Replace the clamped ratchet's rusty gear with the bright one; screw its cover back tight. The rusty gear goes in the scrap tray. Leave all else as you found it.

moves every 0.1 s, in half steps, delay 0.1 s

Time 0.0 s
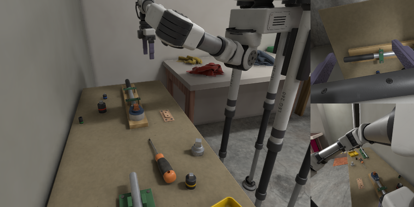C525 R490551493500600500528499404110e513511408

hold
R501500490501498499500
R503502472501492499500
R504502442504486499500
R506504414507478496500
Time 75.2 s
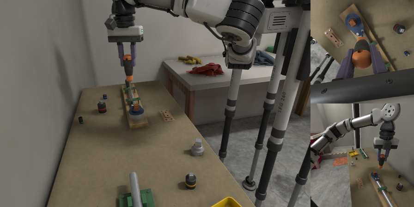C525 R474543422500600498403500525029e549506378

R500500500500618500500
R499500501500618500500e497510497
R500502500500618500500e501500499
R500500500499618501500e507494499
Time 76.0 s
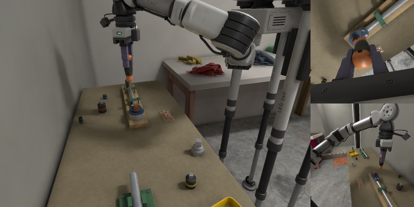C525 R474543422498600500534500594029e547513376

R501500501500618500500e497502500
R500500500500618500500e500496503
R500500500500618500500e497504500
R500498500500616500500e499498501
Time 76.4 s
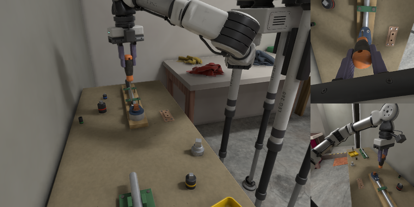C525 R474543422499600502588500547029e547513376

R500500500500618500500e496500501
R500500500499618501500e500494503
R500500500499618501500e497498503
R501500499500618500500e500494503
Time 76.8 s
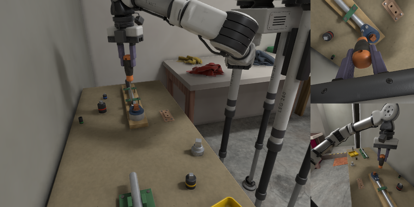C525 R474543422501600502590500456029e547513376

R501500499500618500500e496502501
R500500500500610500500e500494503
R500498500500572500500
R500498500
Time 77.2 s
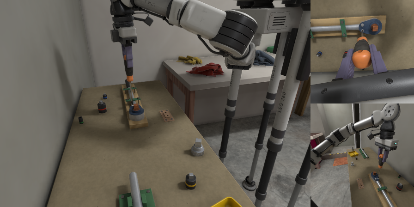C525 R474543422502600501530501404029e546512376

hold
R500500500499500501500
hold
R500500500500500500500
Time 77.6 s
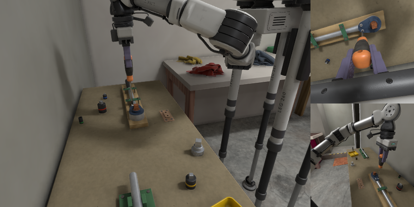C525 R474543422502600501518500402029e546512377

R500500500500502500500
R500502500500512500500
R501502501500522500500
R501506501500518500500
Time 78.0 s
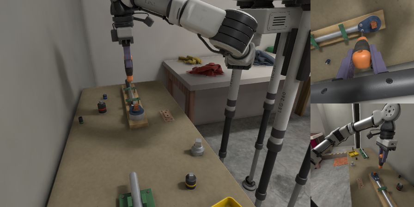C525 R474543422502600500516500401029e546512376

R501510501500500500500
R500508500500456500500
R500504500501414499500e518470504
R499504501501390499500
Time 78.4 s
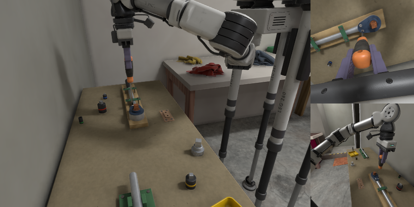C525 R474544422502600500518500402029e546513376

R499504501501386499500
R499504501500386500500
R500504500501386501500e513486501
R499504501501386501500e503506494
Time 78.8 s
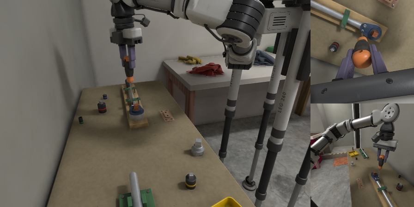C525 R474544422501600501576500435029e551505378

R497504500501386499500e500508494
R497504500501384499500e499510496
R499504501501384501500e504500499
R500504500501386501500e503504497
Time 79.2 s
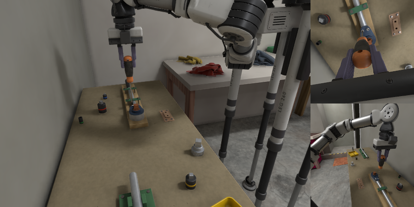C525 R474544422500600502598500520029e551505378

R500504500501386501500e503502497
R500504500500386500500e499504499
R497504500500386500500e501498501
R499504499501386499500e499504499
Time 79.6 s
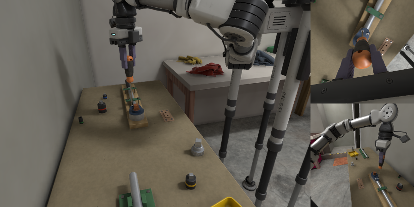C525 R474544422498600500553501585029e552505377

R499504499501386501500e501496501
R500504500500386500500e500500500
R500504500500384500500e494504500
R500504500500384500500e494502500
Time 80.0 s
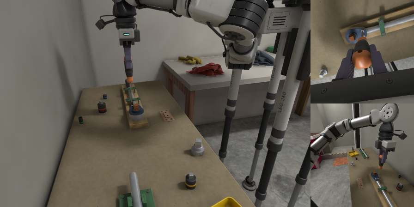C525 R474544422498600499476500597029e552504378

R500504500500386500500e496502501
R500504500500386500500e497498503
R500504500500386500500e496500501
R500504500501386499500e497496503
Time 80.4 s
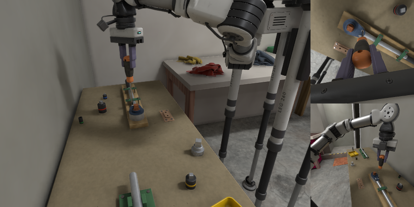C525 R474544422499600498413500549029e551504378

R500504500500394500500
R500504500500430500500
R500504500500470500500
hold
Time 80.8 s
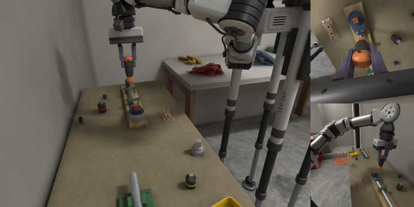C525 R474544422500600498402500482029e552501379

hold
R499496501500516500500
R499492501500538500500
R499492499500570500500e486530489
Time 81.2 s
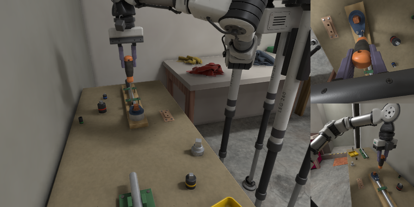C525 R474544422501600498402500480029e552501379

R500496500500598500500e481544485
R500498500500614500500
R500500500500618500500
R500500500500618500500
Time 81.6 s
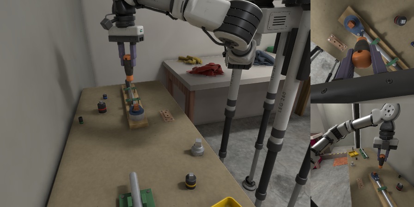C525 R474543422499600498410500544029e548509377

R500500500500618500500e497512497
R500500500499616501500e501502499
R500498500499616501500e506494500
R500500500500618500500e501502499
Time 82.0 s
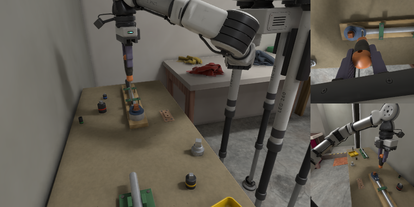C525 R474543422498600499472500596029e547513376

R500500500500618500500e503498500
R499500501500618500500e499504499
R500500500499618501500e500498500
R500500500500618500500e497502500
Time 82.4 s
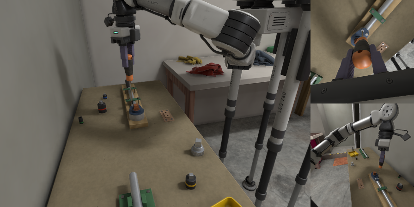C525 R474543422498600501553500585029e548513376

R501500501500618500500e500500500
R500500503500618500500e496502501
R500500500499618501500e499498501
R500500500500618500500e496500501
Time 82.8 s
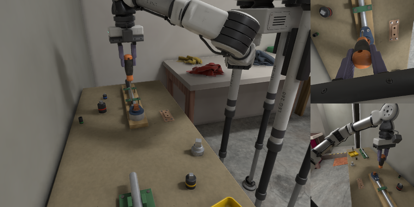C525 R474543423499600502598500518029e547513376

R501500499500618500500e499498501
R501500499500618500500e496502501
R501498499499618501500e500494503
R500498500499618501500e497498503
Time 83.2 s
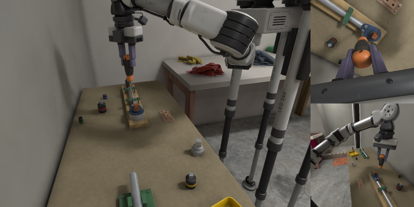C525 R474543423501600502585500447029e547513376

R500500500499610501500e500492503
R500500500500572500500
hold
hold
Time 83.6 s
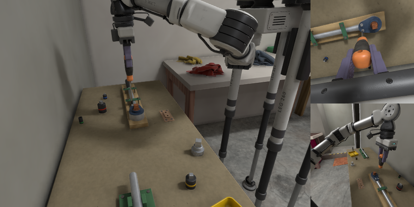C525 R474543422502600501519500402029e546512376

R500500500500500500500
hold
R500500500500502500500
R500500500500512500500
R500502500500522500500
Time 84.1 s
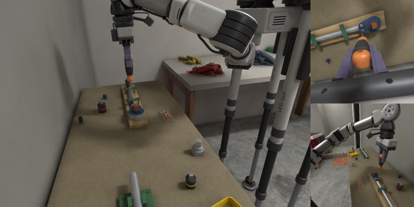C525 R474543422502600501516501401029e546512376

R500508500500518500500
R500512500500500500500
R500508500500456500500e510486501
R500504500500414500500e520466505
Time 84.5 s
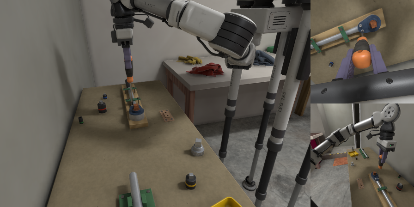C525 R474544422502600500511500401029e546514376

R500504500501390499500
R500504500501386499500
R499504501500384500500
R499504501500384500500e511486503
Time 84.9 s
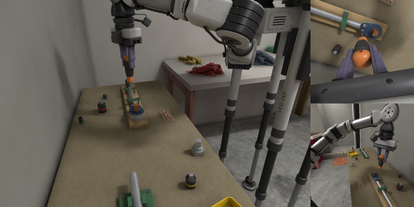C525 R474544422501600502576500435029e550507377

R499504501500384500500e501506496
R499504499501386499500e501506496
R499504499503386500500e503502497
R499504499500384500500e506498500
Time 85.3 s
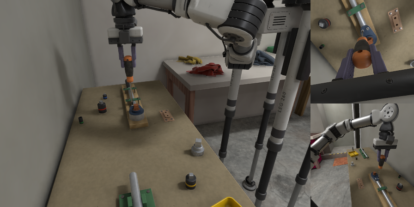C525 R474544422500600502600500510029e551505378

R500504500500384500500e500506497
R499504499500384500500e503496500
R499504499500386500500e501502499
R499504499500384500500e500500500
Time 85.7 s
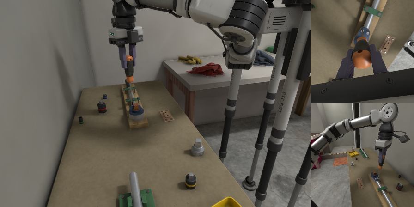C525 R474544422499600501569500572029e552505377

R500504500500384500500e499504499
R500504500500386500500e501496501
R500504500500386500500e499500501
R499504499500386500500e496506499
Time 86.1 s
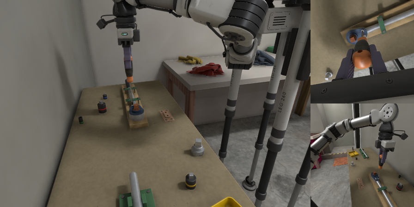C525 R474544422498600499486500599029e552505378

R499504499500384500500e497502500
R499504499500384500500e497500500
R500504500500386500500e499498501
R500504500500386500500e497502500
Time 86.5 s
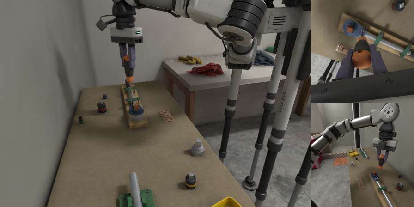C525 R474544422499600498418500558029e551505378

R500504500500384500500e500496503
R500504500500392500500
R500504500500430500500
hold
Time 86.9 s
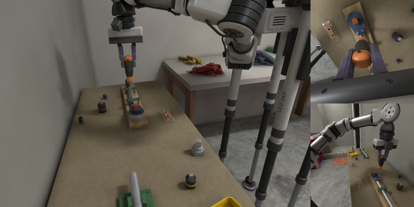C525 R474544422500600498401500485029e551503379

R499504499500494500500
hold
hold
R499496499500516500500
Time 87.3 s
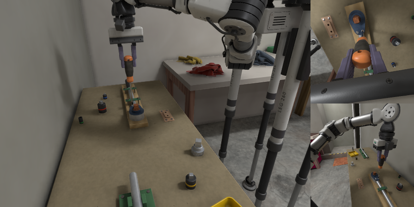C525 R474544422501600498402500480029e552501379

R499492499500536500500
R500492500500570500500
R500496500500598500500e483540486
R500498500500614500500
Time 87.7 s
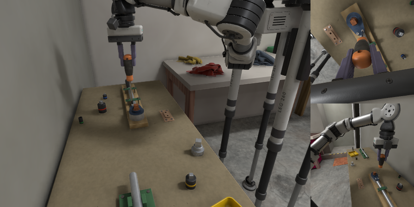C525 R474543422500600498401500515029e551504379

R500500500500616500500
R500500500499618501500
R499500501499618501500e496514496
R499500501500618500500e499506499
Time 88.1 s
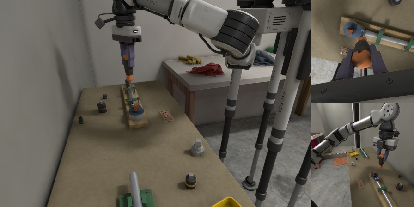C525 R474543422498600499444500583029e547512376

R500500500500618500500e506496500
R500500500500618500500e501502499
R500498500499618501500e503496500
R501498501500618500500e500500500
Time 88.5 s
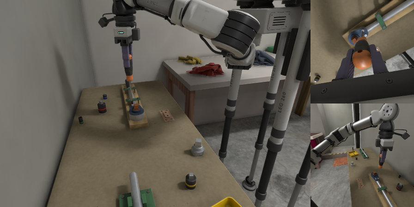C525 R474543422498600500514500599029e547513376

R501500501500618500500e503498500
R500500500500618500500e497504500
R500500500499618501500e500498500
R500500500500618500500e497502500
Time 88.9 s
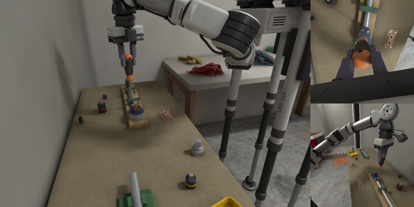C525 R474543422499600502588500547029e548513376

R500500500500616500500e499498501
R500500500500616500500e496502501
R500500500499618501500e500494503
R501500501499618501500e496500501
